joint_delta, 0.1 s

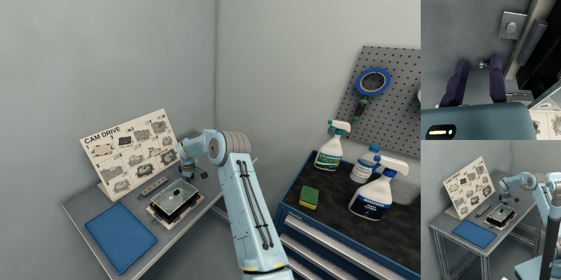R joints 12 58 22 73 -40 62 -51, 694 -5 14, 0 0 -100, -75 66 0, 32. Torso joints 522. Base. Camera 23 152 682, 79 -31 -53, -37 -93 0

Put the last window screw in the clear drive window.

R501479503499502524487500 B500500500
